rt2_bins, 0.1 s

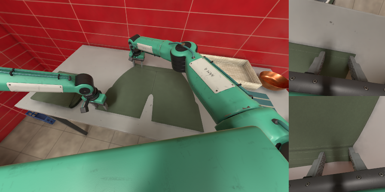R 819 -62 16, 14 -5 -99, 35 94 0, 55. L 455 202 17, 1 0 -100, 35 94 0, 55. Base. Head -9 54. Camera 127 -9 548, 57 -9 -82, -15 -99 0

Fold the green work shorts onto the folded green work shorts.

0 128 128 128 128 128 128 128 128 128 127 128 128 128 128 128 128 128 128 128
